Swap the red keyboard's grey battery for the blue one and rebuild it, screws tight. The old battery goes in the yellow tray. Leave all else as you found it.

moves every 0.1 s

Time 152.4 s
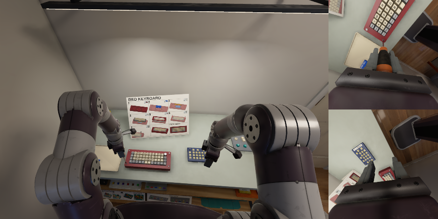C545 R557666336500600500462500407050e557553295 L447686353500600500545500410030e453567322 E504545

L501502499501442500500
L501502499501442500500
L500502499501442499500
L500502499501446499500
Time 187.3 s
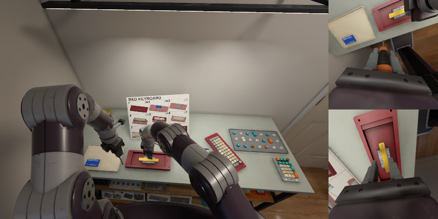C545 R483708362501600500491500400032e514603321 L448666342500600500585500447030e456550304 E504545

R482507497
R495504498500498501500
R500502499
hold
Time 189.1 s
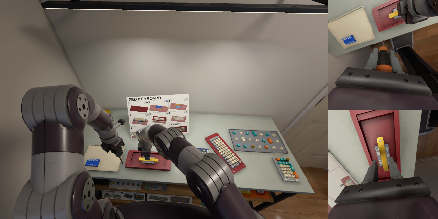C545 R480712362500600500494500400032e511608321 L448666342500600500585500447030e456551304 E504545

R501518499
R501516499
R501514499
R501513498
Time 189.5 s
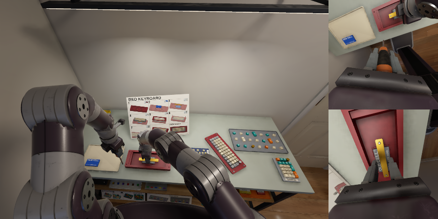C545 R480719362500600500494500400032e511615321 L448666342500600500585500447030e456550304 E504545

R501508499
hold
hold
R501499499501501501468
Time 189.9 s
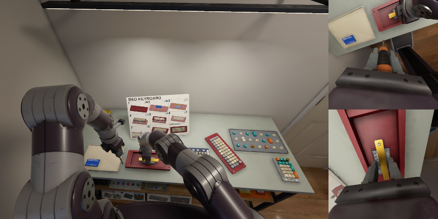C545 R480722362500600500494500400032e511617321 L448666342500600500585500447030e456550304 E504545

hold
R501499499500500500500
hold
hold
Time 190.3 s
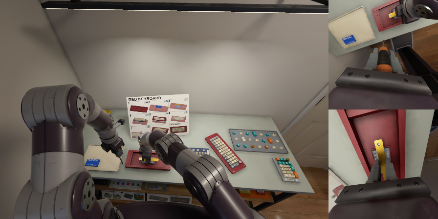C545 R480722362500600500494500400017e511617321 L448666342500600500585500447030e456550304 E504545

hold
R501490498
R503480500
R512475508
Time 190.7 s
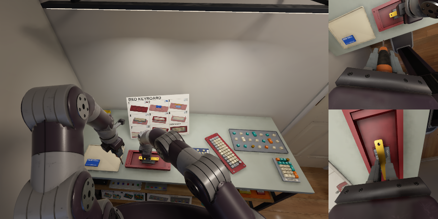C545 R481716363500600501494501400017e512613321 L448666342500600500585500447030e456550304 E504545

R523476518
R535485529
R543495537
R546500538500501500500
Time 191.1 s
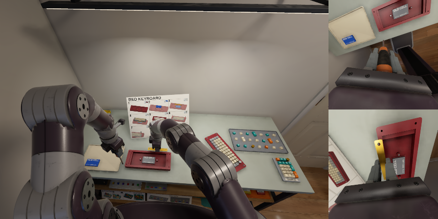C545 R497712377499600500494499400017e520610328 L448666342500600500585500447030e456550304 E504545

R542502535
R528514523
R514526510
R504526502
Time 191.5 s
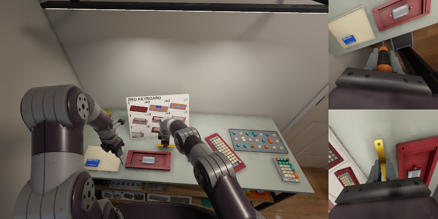C545 R507719385500600499493499400017e528621332 L448666342500600500585500447030e455550304 E504545

R501520500
R500515499
R500511499
R500506499
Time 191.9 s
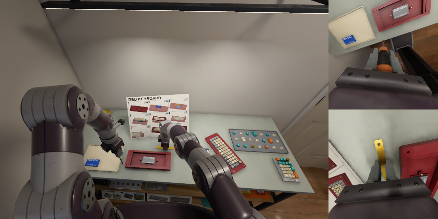C545 R507725386500600500493500400017e528630332 L448666342500600500585500447030e455550304 E504545

R501502499
hold
hold
R501501498
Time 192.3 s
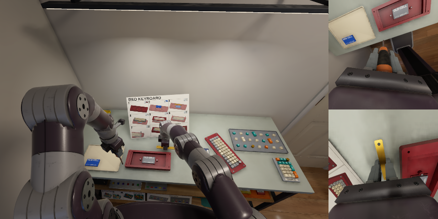C545 R507725386500600500493500400017e529630332 L448666342500600500585500447030e455551304 E504545

R501499498
hold
R501499499500500500515
hold
